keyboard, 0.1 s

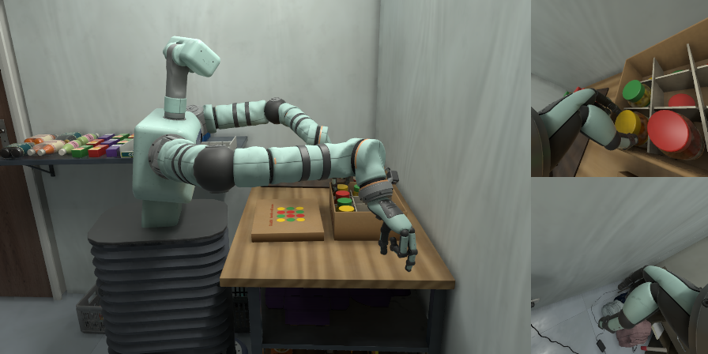R 233 404 715, 0 100 1, 40 1 -92, 38, tips 12 5 104, 13 73 105, 5 37 62. L 228 461 1295, 0 100 0, -77 1 -64, 25, tips 14 -13 105, 13 -64 106, 5 -37 53. Base. Camera 546, -1 31 95, 100 4 0

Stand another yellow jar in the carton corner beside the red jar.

L> z2 thumb 0 1 0 index -1 -2 0
